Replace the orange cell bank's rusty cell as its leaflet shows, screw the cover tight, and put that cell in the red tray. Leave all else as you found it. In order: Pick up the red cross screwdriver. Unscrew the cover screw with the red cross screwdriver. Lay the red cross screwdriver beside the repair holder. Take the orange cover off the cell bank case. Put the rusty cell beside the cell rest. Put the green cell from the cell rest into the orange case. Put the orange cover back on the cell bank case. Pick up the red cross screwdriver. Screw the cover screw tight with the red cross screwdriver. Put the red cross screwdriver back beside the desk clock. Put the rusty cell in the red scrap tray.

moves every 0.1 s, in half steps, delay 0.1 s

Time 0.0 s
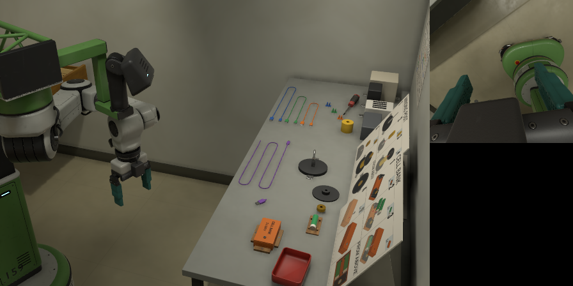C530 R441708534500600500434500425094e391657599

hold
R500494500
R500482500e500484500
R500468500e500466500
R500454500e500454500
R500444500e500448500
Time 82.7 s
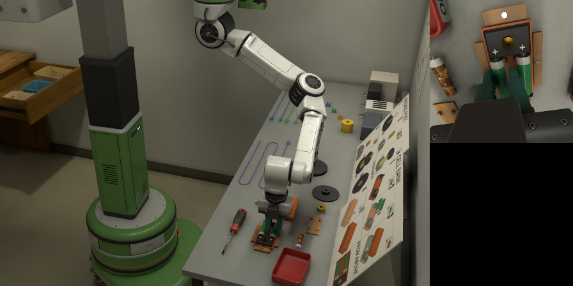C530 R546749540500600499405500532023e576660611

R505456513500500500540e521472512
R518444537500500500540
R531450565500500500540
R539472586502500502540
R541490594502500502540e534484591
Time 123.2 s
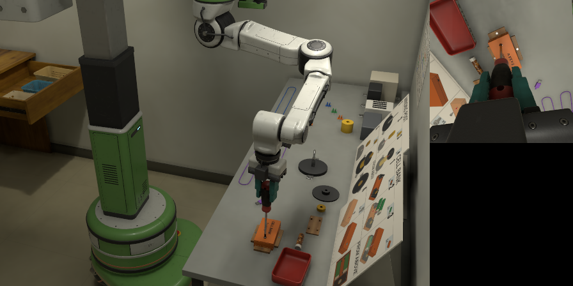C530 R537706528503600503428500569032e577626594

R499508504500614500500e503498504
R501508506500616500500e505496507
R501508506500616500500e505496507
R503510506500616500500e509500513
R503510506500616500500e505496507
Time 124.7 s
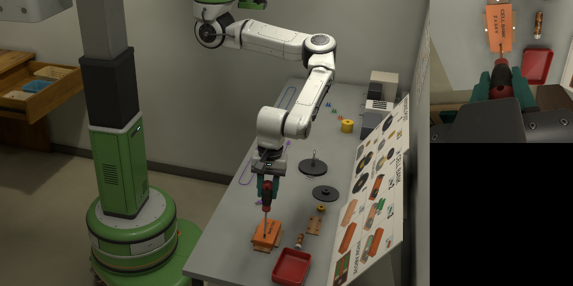C530 R538706530498600496597501476032e581624600

R502510500500506498500
hold
hold
hold
hold
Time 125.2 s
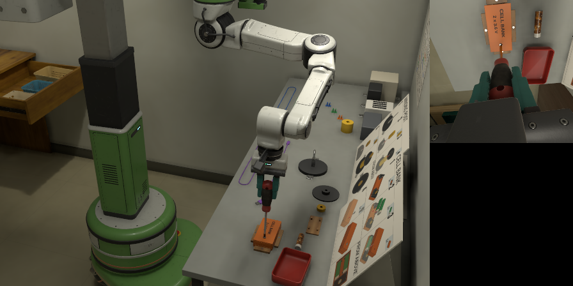C530 R538706530498600496597501475032e581624600

hold
hold
hold
hold
hold
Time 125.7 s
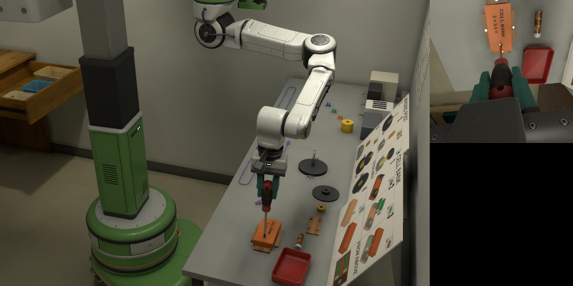C530 R538706530498600496597501475032e581624600

R500508502498490498500
R498506502498480498500e500498500
R498504502500484498500
R500500500
R500494500
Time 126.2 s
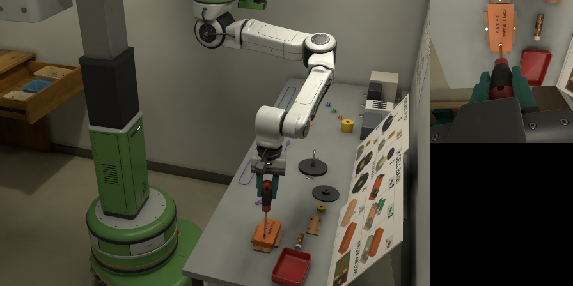C530 R538706530499600495599500484032e580623600

R500490500500496500500
R500490500500478500500
R498494500500456500500e500494500
R498498500500426500500
R496500499500400500500e494494489
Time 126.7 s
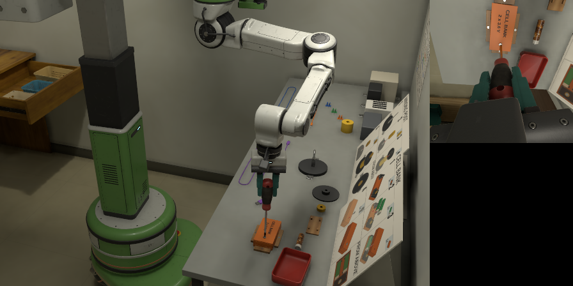C530 R537705530500600495600500506032e580623599

R496500499500386500500
R495498497500384500500e491494485
R497498496500384500500
R497500496500388498500
R498500498500410500500
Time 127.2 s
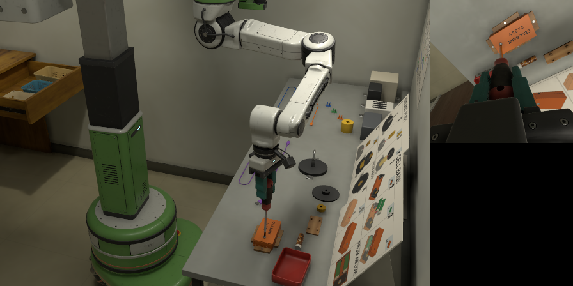C530 R537705530504600498548500588032e578623596

R500498498500436500500e497500496
R500498500500466500500
hold
R500500500500498500500
hold
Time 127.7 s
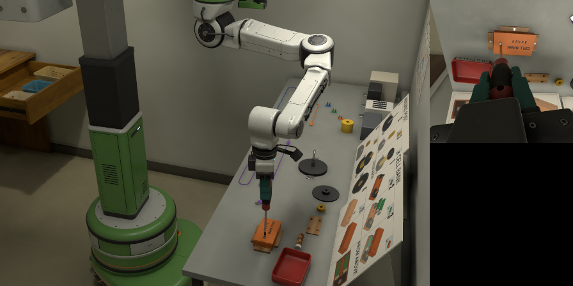C530 R536705530505600500510500599032e578623595

hold
R498510500
R498518498500506500500
R498514500500538500500
R501508504500574500500e505496507
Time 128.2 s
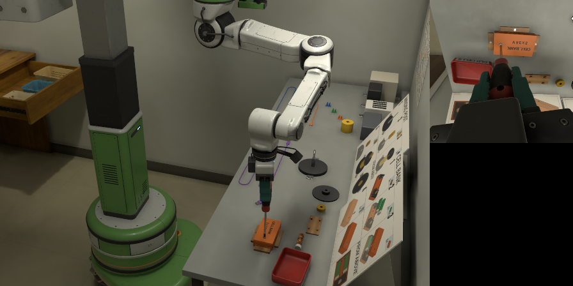C530 R536706529505600500514499599032e577624595

R501508504498594500500e508494511
R503508504498594500500e509502513
R500508502500564500500e506504509
R500508502
hold
